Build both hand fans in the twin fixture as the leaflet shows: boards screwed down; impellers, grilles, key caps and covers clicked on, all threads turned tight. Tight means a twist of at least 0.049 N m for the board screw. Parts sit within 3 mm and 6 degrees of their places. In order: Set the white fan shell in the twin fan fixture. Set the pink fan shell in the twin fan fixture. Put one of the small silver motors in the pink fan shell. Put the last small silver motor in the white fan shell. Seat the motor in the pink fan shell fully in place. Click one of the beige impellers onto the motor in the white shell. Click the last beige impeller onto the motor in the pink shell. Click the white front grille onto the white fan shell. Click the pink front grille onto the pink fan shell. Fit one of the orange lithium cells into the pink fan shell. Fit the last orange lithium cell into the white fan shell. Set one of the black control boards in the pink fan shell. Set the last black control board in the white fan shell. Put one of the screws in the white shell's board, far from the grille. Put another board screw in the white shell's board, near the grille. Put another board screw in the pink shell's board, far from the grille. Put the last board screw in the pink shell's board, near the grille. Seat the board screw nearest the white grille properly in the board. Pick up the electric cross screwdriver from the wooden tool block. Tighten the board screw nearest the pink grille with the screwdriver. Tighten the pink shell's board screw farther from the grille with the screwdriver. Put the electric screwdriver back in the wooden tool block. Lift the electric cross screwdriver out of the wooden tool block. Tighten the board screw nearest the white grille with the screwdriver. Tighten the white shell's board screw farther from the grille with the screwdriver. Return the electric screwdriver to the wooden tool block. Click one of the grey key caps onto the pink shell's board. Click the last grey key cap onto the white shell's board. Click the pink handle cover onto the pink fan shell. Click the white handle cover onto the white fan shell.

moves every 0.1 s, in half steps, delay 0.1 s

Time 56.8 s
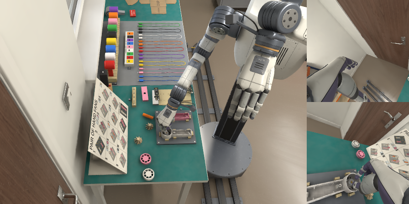C553 R527818441501600499439500421000t515536625i516558625m506544570r490541561l478540556e577763535 L562648361500600500542500591096t515512623i521394624m504394625r487393622l472396602e646636393

R500468500m500500502r500500502l501499503
R500484500m500500502r500500502l500500502
R500494500m500500502
Ri500499500m500500502r500500502l500500501
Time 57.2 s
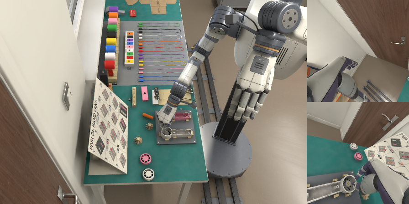C553 R527812441501600499439500421000t515536625i516559625m506544572r491540565l478539559e576763536 L562648361500600500542500591096t515512623i521394624m504394625r487393622l472396602e646636393

Rm500500502
hold
R501502508
R498502524
R498506550
R498508576
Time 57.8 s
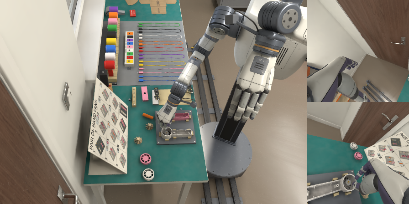C553 R527813443501600499439500421000t515536625i516558625m506544574r491540566l479539560e576762537 L562648361500600500542500591096t515512623i521394624m504394625r487393622l472396602e646636393

R498510591
R497508596
R497508583502500501500
R499508561
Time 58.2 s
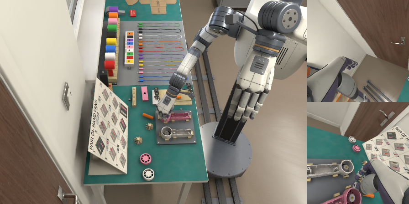C553 R526814459501600499439500421000t515536625i516558625m506544574r491540566l479539560e578753551 L562648362500600500542500591096t515512623i521394624m504394625r487393622l472396602e646636393

R499504536
hold
hold
hold
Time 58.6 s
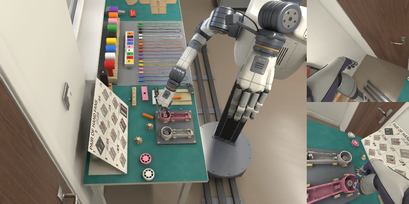C553 R526815468501600500439500421000t515536625i516558625m506544574r491540566l479539560e579747558 L562648361500600500542500591096t515512623i521394624m504394625r487393622l472396602e646636393

hold
R500502500
R500506500
R500510500
R502512501
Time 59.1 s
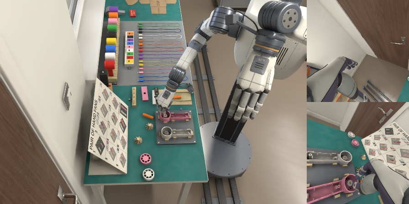C553 R526816468501600500439500421000t515536625i516558625m506544574r491540566l479539560e579747557 L562648361500600500542500591096t515512623i521394624m504394625r487393622l472396602e646636393

R502512501
R500512500
R501512498
R501514498
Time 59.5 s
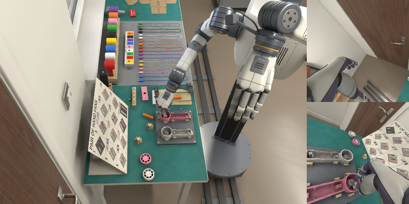C553 R526818468501600500439500421000t515536625i516558625m506544574r491540566l479539560e579748557 L562648361500600500542500591096t515512623i521394624m504394625r487393622l472396602e646636393

R500514500
R500512500
R500512500
R500512500
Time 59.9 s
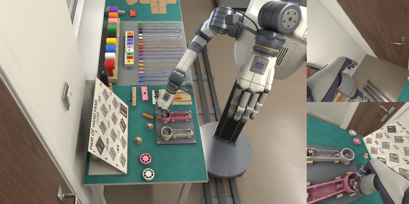C553 R526821468501600500439500421000t515536625i516558625m506544574r491540566l479539560e579749556 L562648361500600500542500591096t515512623i521394624m504394625r487393622l472396602e646636393

R500512500
R500512500
R500512500
R500512500
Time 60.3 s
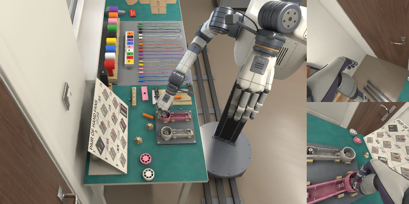C553 R526823468501600500439500421000t515536625i516558625m506544574r491540566l479539560e580749555 L562648361500600500542500591096t515512623i521394624m504394625r487393622l472396602e646636393

R502514501i499500500
R502514501
hold
R500500500
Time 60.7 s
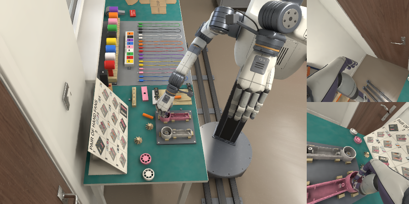C553 R526825468500600499439500421000t515535625i516557625m506544574r491540566l479539560e580750555 L562647362500600500542500591096t515512623i521394624m504394625r487393622l472396602e646636393

hold
Rt500500499i500501500
hold
Ri500502501
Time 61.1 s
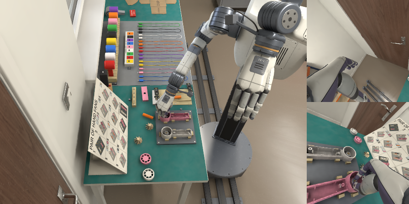C553 R526824468501600500439500421000t515535624i516557625m506544574r491540566l479539560e580750555 L561648361500600500542500591096t515512623i521394624m504394625r487393622l472396602e646636393

Rt500501500
R502494501t500503499i500498499m500500499r499500499l500500499
R502482501t500500501i500501500m499500500r499500500l501500500
R500466500
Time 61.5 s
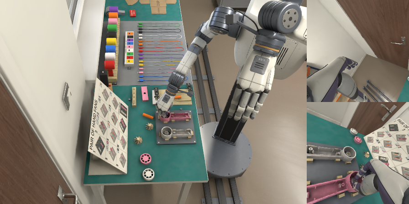C553 R526824468501600500439500421000t515537624i516557625m506544574r490540566l479539559e580750555 L562648361500600500542500591096t515512623i521394624m504394625r487393622l472396602e646636393

R500452500t500499501m500500501
R500450500
R500458500
R500474500
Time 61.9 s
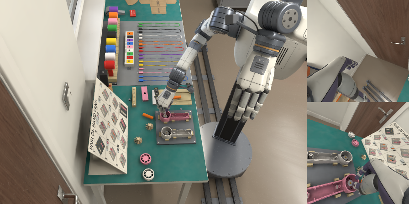C553 R526815468501600500439500421000t515536625i516558625m506544575r490540566l479539560e579747557 L562648361500600500542500591096t515512623i521394624m504394625r487393622l472396602e646636393

hold
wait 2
Rt500499500i500502501
Rt500489502i500510503m499498509
Rt500477503i502529503m498510532
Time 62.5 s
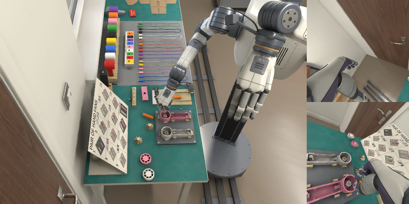C553 R526813468501600500439500421000t515536625i516559626m506544575r490540566l479539560e579746558 L562648361500600500542500591096t515512623i521394624m504394625r487393622l472396602e646636393

Rt500463500i503534500m498540547
Rt501468498i507535496m501561539
Rt501476497m502552519
Rt500485497
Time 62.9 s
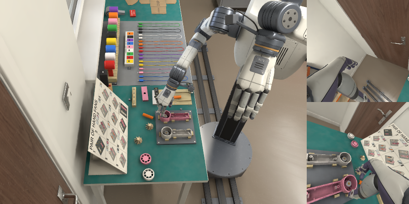C553 R526813468501600500439500421066t515503626i519591628m504577622r490540566l479539560e579746558 L562648361500600500542500591096t515512623i521394624m504394625r487393622l472396602e646636393

Ri502506498m501510499
hold
R498500499t500508501i501496500m500494500
R486502491t500515501i500490500m500488500
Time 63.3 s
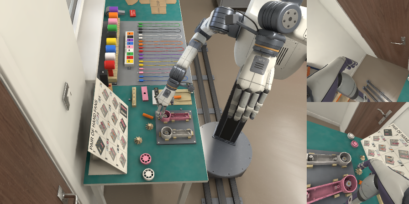C553 R526813468501600500439500421096t515489623i523603625m507606625r490540566l479539560e579746558 L562648361500600500542500591096t515512623i521394624m504394625r487393622l472396602e646636393

R474504484t500514501m500488500
R465508479t500511500m500488500
R461510478t500511500i500493499m500488500
R459510477t500512500i500489500m500488500
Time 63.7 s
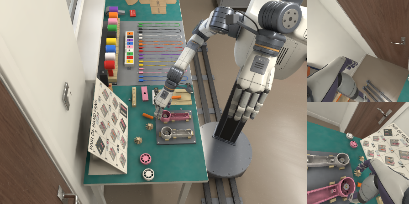C553 R522813465501600500439500421074t515504625i523592626m506592625r490540566l479539560e575748556 L562648361500600500542500591096t515512623i521394624m504394625r487393622l472396602e646636393

R461508476t500512500i500488500m500488500
R461508476t500510500i500488500m500488500
R461508476t500509500i500488500m500488500
R461508476t500508500i500489500m500495500
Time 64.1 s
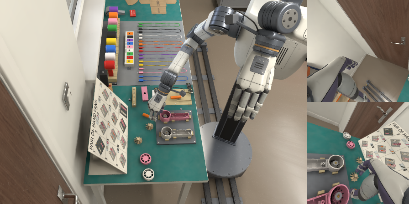C553 R514815461501600500439500421046t515517625i523579626m506577625r490540566l479539560e567752551 L562648361500600500542500591096t515512623i521394624m504394625r487393622l472396602e646636393

R462508477t500503500i500495500m500495500
R465508479500498503500t500499500m500499500
R470508483t500507498i500496499m500494499r500500499l500500499
R480504489t500501500i500499500m500499500r501500500l500499500
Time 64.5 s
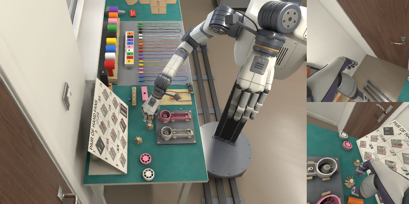C553 R506817456500600500439500421032t515523625i523570626m506569625r490540566l479539560e561754546 L561648361500600500542500591096t515512623i521394624m504394625r487393622l472396602e646636393

Rt500509498i500496499m500496499r500500499l500500499
Rt500498500i500501500m500501500r500500501l500500501
Rm500501500
Rt500496501
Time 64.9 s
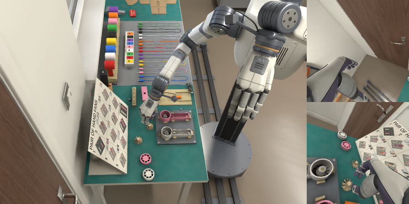C553 R504817455500600500439500420024t515528623i523567625m506567625r490540566l479539560e558754544 L562648361500600500542500591096t515512623i521394624m504394625r487393622l472396602e646636393

R500510500498502499500
R500526500
R500542500
R500550500l500500499
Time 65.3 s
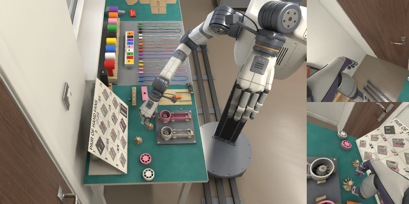C553 R504821455500600499439500421028t515525624i523569625m506568625r490540566l479539560e559755544 L562648361500600500542500591096t515512623i521394624m504394625r487393622l472396602e646636393

R498548499
R500540500
R500524500
hold
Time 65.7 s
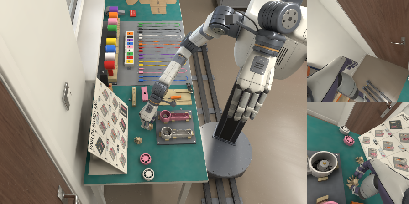C553 R504829454500600499439500421028t515525624i523569625m506568625r490540566l478539559e560757541 L562648361500600500542500591096t515512623i521394624m504394625r487393622l472396602e646636393

hold
hold
Rt500505500i500496500m500496500
hold
Rt500505500m500496500
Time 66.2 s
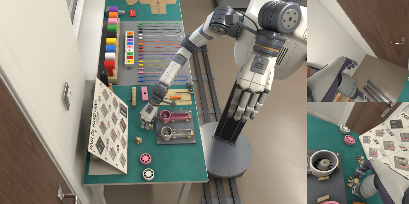C553 R504830454500600499439500421025t515527624i523567625m506566625r490540566l478539559e560757541 L562648361500600500542500591096t515512623i521394624m504394625r487393622l472396602e646636393

Rt500504500i500496500m500496500
Rt500504500i500496500m500496500
Rt500504500m500496500
Rt500504500i500496500m500496500
